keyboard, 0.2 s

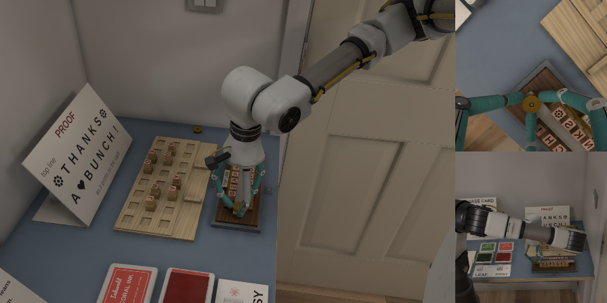R 55 637 576, 0 100 -1, -17 1 99, 22, tips 0 -17 200, 15 9 200, -15 9 200. Base. Camera 691, 3 64 77, 100 -5 0

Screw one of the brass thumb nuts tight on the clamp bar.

> x18 thumb 0 11 -4 index -17 -10 -7 middle 14 -8 -7
